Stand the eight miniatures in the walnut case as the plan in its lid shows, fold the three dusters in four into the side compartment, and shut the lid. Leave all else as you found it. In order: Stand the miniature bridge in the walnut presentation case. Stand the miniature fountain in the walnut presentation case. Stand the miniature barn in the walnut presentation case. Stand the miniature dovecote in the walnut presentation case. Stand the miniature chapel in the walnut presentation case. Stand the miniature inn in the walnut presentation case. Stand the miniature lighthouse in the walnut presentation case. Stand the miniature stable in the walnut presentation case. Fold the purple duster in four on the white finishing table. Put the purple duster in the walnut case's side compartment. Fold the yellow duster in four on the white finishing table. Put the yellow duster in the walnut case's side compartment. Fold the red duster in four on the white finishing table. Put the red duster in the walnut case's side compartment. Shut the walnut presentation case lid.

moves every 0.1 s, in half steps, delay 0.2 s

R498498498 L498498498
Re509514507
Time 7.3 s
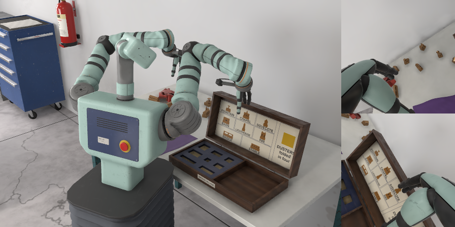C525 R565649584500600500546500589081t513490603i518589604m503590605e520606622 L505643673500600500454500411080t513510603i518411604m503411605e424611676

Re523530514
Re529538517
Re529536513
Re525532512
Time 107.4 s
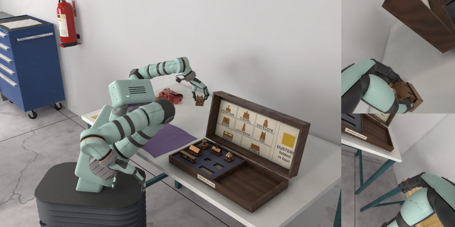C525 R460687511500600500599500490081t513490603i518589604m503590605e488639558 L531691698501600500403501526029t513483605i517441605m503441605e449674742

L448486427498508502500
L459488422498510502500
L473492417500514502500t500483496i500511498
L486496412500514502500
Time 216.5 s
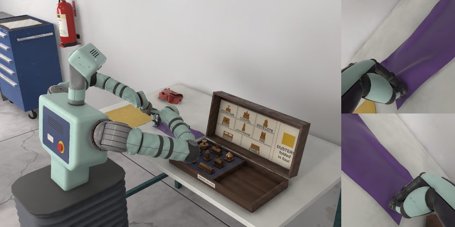C525 R511729665499600500576501565000t510540602i518537604m502539604e513693577 L477729705500600500424500435000t511458602i517462604m503460605e392663717

R498456498t502490502i501510501m501509501 L496454502t501513502i500489501m500491500
R500448498t501493502i501507502m500504501 L492448503t501509503i500493502m500496501
R500442500t501488501i501510501m500509501 L489444507t501515502i501489502m500491501
R498440500t501493501i501504501m500503500 L489442509t501510502i500495501m500496501
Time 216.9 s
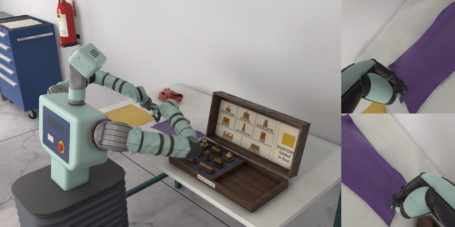C525 R511720664499600500576500565000t511537603i519544605m503545605e514689578 L476720706500600500425500434000t511461602i518455604m503454605e390658718

R498442498t500491500i499508500m500508500 L489442509t500511500i500492500m500492500
R498448498t500497501i499503500m500502500 L489446509500500502500t501503501i499498500m500498500
R498452498t501493501i498507500m500507500 L491452507t501507501i499494500m500494500
R500458498t501498501i499502500m500502500 L493458505t501502501i500498500m500498500
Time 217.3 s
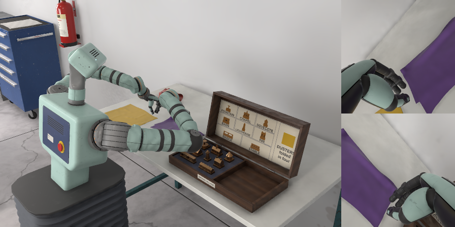C525 R511708665499600500576500565012t512527604i519551606m503552605e516682580 L474708708500600500424500434014t512474604i518447606m504447605e386652718

R500464500t501493500i499507500m500507500 L494466503t500507500i500493500m500492500
R498470500t500499500i500501500m500501500 L494470503t500501500i500499500m500499500
R498478498t500494500i500506500m500506500 L494476503t500506500i500494500m500494500
R498482498t500493500i500506500m500506500 L496484502t500506500i500494500m500495500
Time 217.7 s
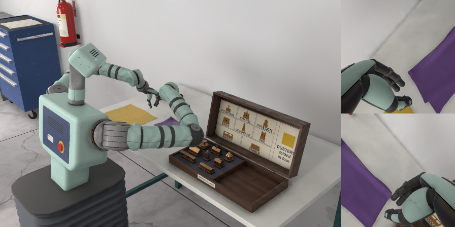C525 R511701665499600500576501565022t513522605i518557606m503557605e517677581 L473701709500600500425500434024t513479605i518442606m503442606e384648718

L498490500
hold
hold
hold
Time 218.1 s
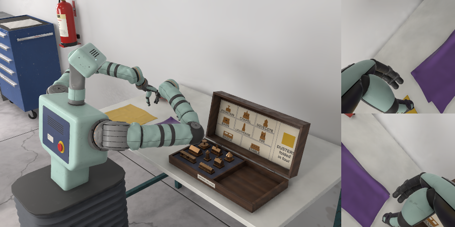C525 R511699665499600500576500565034t513516605i518562606m503562605e517676581 L472699710499600500424499434035t512484605i518437606m503437606e383647718

R498504496t500501500 L499504494t500499500i500501500
R498512496t500502500i500498500 L499512492t500498500i500502500m500502500
R497520494t500503500m500498500 L501520490
R497528494t500504500i500496500m500497500 L501528488t500497500i500503500m500503500
R497538492t500505499i500496499m500498499 L501538484t500493499i500505499m500502499
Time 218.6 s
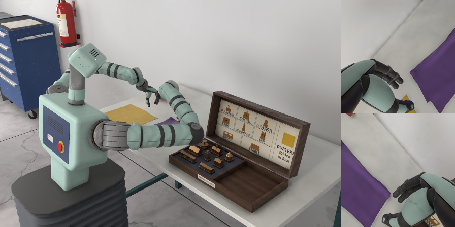C525 R511701664499600500576501565033t513517605i518562606m503563605e517678580 L472701709500600500425500434033t513483605i518438606m503438606e384648718

R497544490t501513497i500490498m500496499 L502542482t500497500i500503500m500503500
R497546490t500504500i500496500m500495500 L502546482500502498500t500494499i500504499m500503499e514522499
R497546492502500498500t500505499i500495499m500498500 L501546484t501488497i500509498m500505499
R495546493t499496501i500501500 L501546486t500498500i500502500m500501500
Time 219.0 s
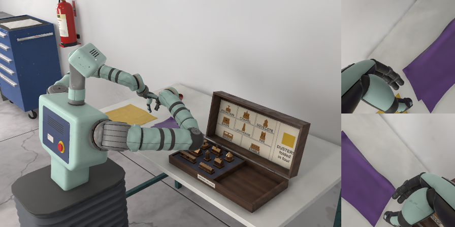C525 R510710663500600500576500565019t513525603i518555605m503559605e516684578 L473710706499600500424499435025t513479604i518442605m503441605e387653718

R497546494t500499500i500499500m500499500 L501546488t501492498i500505499m500503499
R498542496t501511497i500492498m500495499 L501542492t499506501i500496501m500499500
R498536498t500500501i500501501m500499501 L500536496t500505501m500500501
R498528498t500504500i500498500m500499500 L498530498m500499501
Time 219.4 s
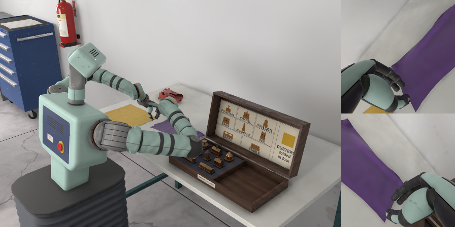C525 R510721662500600501576500565018t513524604i518553605m503557605e514690575 L474721703500600500424500435013t513472603i518447604m503444604e389659718

R498522498t499494502i500505501m500500501 L498522496
L498510496
R498500498
hold
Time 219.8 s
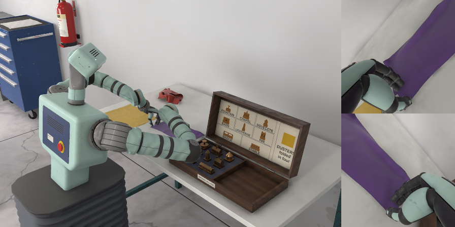C525 R510727662500600501576500565014t513527604i518552605m503555605e513693575 L474727703500600500424500435021t513477604i518444605m503443605e390662718

hold
R498500498 L498500500
R498504500 L498504500
R498508500 L498506500
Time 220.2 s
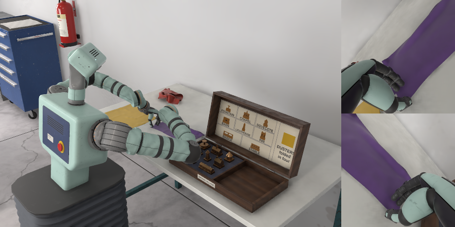C525 R510728662500600501576499565017t512525605i518554605m503554606e513693574 L474728703500600500424500435021t513478604i518443605m503444605e390663718

R500508498498500500500 L500506500
R498506498 L500506500
R498504498 L498506500
R498502498
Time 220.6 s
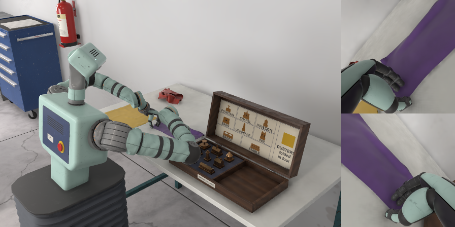C525 R510730662500600500576500565017t512524605i518554605m503554605e513694575 L474730703500600500424500435021t513478604i518444605m503444605e390664718

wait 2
Rt500501500i500499500m500499500 Lt500499500i500501500m500501500
Rt501505499 Lt500495499i500502500
Rt500502500m500498500 Lt500498500i500501500
Rt500505499i500498500 Lt500495499i500502500m500501500
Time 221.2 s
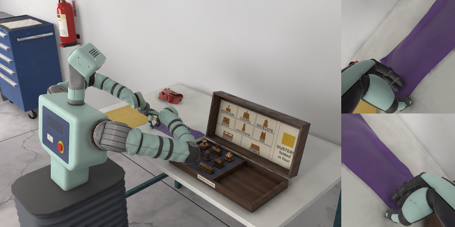C525 R510730662501600500576500565016t512525605i518554605m503554605e513694575 L474730704501600500424501435020t513477604i518444605m504444605e390664718

Rt501512496i500493498m500496499 Lt501486496i500509498m500505499
Rt500501500i500500501m501500500 Lt500499500i500501500m500500501
Rt501506498i500497499m500498499 Lt501493498i500505499m500503500
Rt499494502i500502501m500501501 Lt499506502i500498501m500500501
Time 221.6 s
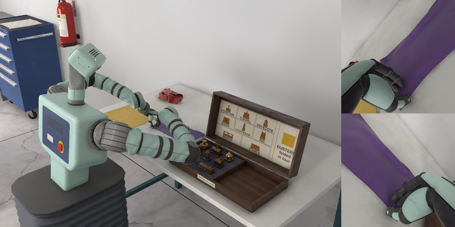C525 R510730662500600500576500565004t513533603i518550604m503550604e513694575 L474730704501600500424500435007t513468602i518449604m504447604e390664718

Rt500501500i500499500m500500501 L498500498t500497500i500503500m500501500
Rt501507497i500495498m500498499 Lt501486494i499510496m500505498
Rt500499501i500502501m500501501 Lt500502501i500499501m500499501
Rt501507498i500496499m500498499 Lt501494498i500504499m500502500
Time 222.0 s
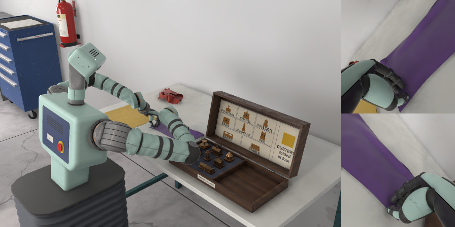C525 R510730662500600500576500565003t513533603i518548604m504550604e513694575 L474730704500600500424500435002t513466602i518452604m504450604e390664718

Rt501513495i499492497m500496499 Lt502487495i500509497m500504499
Rt499495501i500502501m500501501 Lt499505502i500497501m500499501
Rt500502499i500498499m500499500 Lt500502501i500499500m500499501
Rt500493503i501503502m500501502 Lt501494497i499505498m500501500
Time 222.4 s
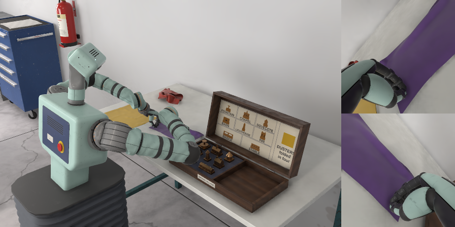C525 R510730662500600500576500565000t513538602i517546604m503547603e513694575 L474730704500600500424500435000t513462601i518454604m504453603e390664718

Rt501500500i500501500m500501500 Lt500503501i500497501m500497501
Rt502511496i499493498m500497499 Lt501493498i500503499m500501500
Rt503523489i499487494m500493497 Lt503483492i500510495m500504498
Lt504476486i499516492m500507497
Rt503517491 Lt503480488i499515493
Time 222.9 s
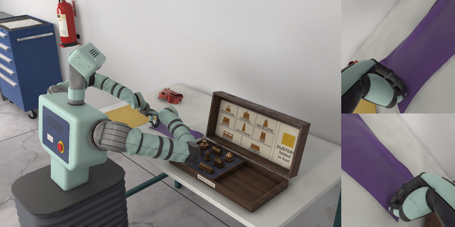C525 R510730662500600500576500565000t513538602i517545604m504546603e513694575 L474730703500600500424500435000t513462602i518454603m504453603e390664718

Rt501493503i500502501m500502502 Lt503487493i498511495m500503499
Rt501495504i500499502m500499503 Lt501507505i500498502m500500503
Rt501497503 Li502499502
Rt500502501i500497501m500496501 Lt502504504i501500502m500502502
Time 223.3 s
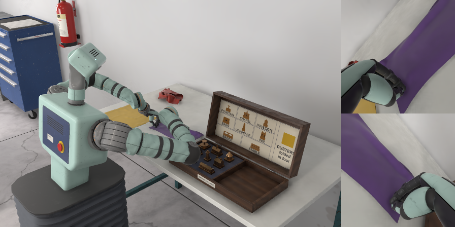C525 R510730662500600500576500565000t512538602i518546604m503544604e513694575 L474730703500600500424500435000t511457600i516454603m503455603e390664718

Rt500505500i500495499m500495500 Lt501500502i500503501m500504501
Ri500494499 Lt501497500i500505500m500505500
Rt502510496i499493497m501497498 Li500506499m500505500
Rt503525490i498484493m501492496 Li500507498m500505500
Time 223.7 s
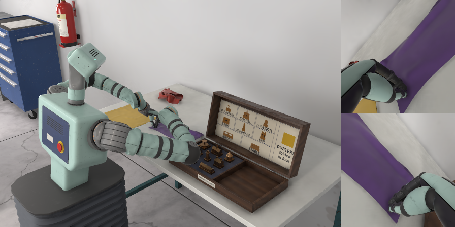C525 R510730662500600500576500565000t512536605i518543606m503540606e513694575 L474730703501600500424500435000t512463605i517455606m503457606e390664718

Rt506536481i497478488m501488493 Lt502484495i499509497m501504498
Rt506537480i497478487 Lt504472487i498516492m501507495
Lt506463479i497523487m501510493
Ri497480488
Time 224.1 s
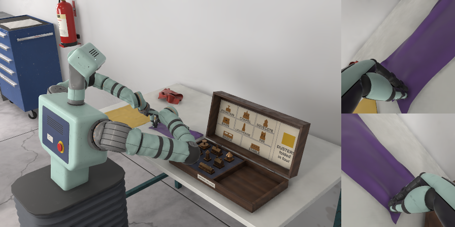C525 R510730662500600500576500565000t511540604i518539604m503538605e513694575 L474730703500600500424500435000t512462605i518458605m503461605e390664718

Rt506532481 Lt507469481i497520488m502510494
hold
Li497520489
hold
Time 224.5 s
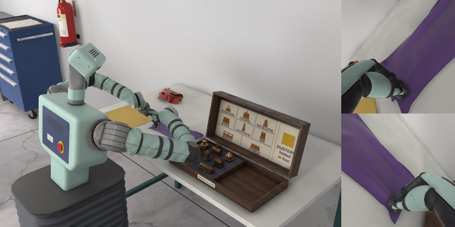C525 R510730662500600500576500565000t511541604i518539604m504538605e513694575 L474730703500600500424500435000t512457603i518460605m503461604e390664718

hold
hold
R498494500 L498494498t506472483
R498488500t505524487i498485492m500492495 L498488498502498502500t505479489i498515492m501507496
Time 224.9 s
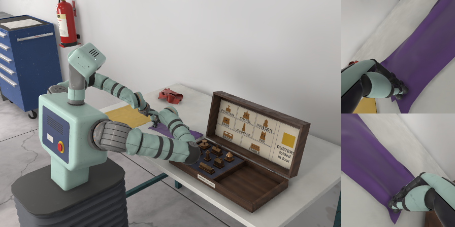C525 R510730662500600500576500565000t511541604i518539604m504538605e513694575 L474730703500600500424500435000t511455603i518460605m503461604e390664718

R498478498502500500500t502505497i499499499m500503499 L498480498502498500500t502499498i499502498m500498499
R496470496t501497500i500502501m500503500 L496474496t501507501i500499500m500497501
R493468493502500498500t501490501i500508501m500509501 L495470493502500498500t500514502i500494501m499492501
R491470493502500498500t501493501i500503500m499504501 L493468493502500498500t501510502i500497500m500496501
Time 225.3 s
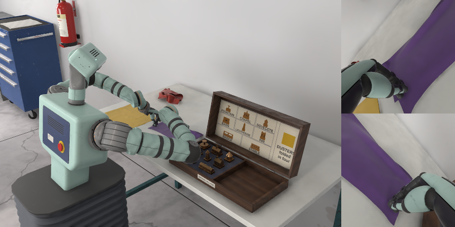C525 R510727662500600500576500565000t511541604i518541605m504541604e513692575 L473727703500600501424501434000t512456602i518458605m504460604e390662718

R491470493502500498500t501489501i500509501m499508501 L493470493502500498500t501515502i500492500m500490501
R493470493502500498500t501496500i500502500m500502500 L493472493502500498500t500511502i500496501m500494502
R493472493502500496500t501493500i500506500m500506500 L493474493502500496500t500517502i501491501m499489502
R493476493t500498500i500501499m500502500 L493476493t500509501i500496500m500495501
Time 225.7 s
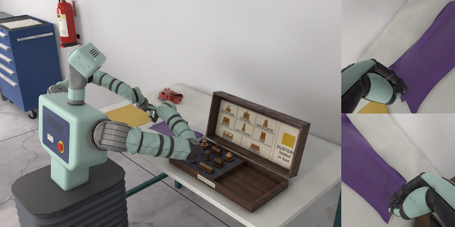C525 R508720661502600502576497565004t512531604i518548606m503548605e515690574 L472721702502600502424503435000t512463602i519453605m503454604e388659718

R495482493502500498500t500493500i500507500m500507500 L494480495502500498500t500510501i499492500m500492500
R496486496t500489500i500511500m500511500 L496486496t500511501i499489500m500489500
L498492496i499491500m500491500
Lt501506500
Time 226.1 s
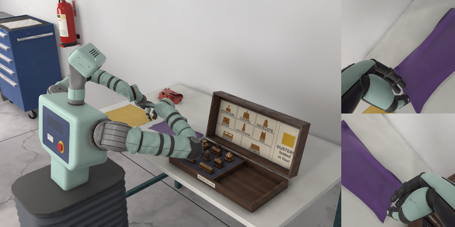C525 R507717660503600504576495565017t512525604i518554605m503554605e515689574 L471717701504600504424505435019t512476604i518444606m503445605e387657718

hold
L498496500
Rt500499500
R500500500 L500500500
R502506502500500498500t500499500i500501500m500501500 L502506500t500501500i500499500m500499500
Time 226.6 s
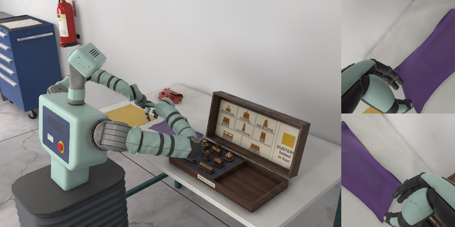C525 R507717660503600504576495565030t513518604i518560605m503561605e515688574 L471717701504600504425505435030t513482604i518439605m503439605e387657718

R506512505502500496500t500499500 L504512502502500498500
R509514507t500498500i500502500m500502500 L504516504502500496500t500502500i500499500m500498500
R511516507502500496500 L504518504502500496500i500499500
R509518507502500496500t500498500i500502500 L506518505502500496500i500498500m500498500e506510499
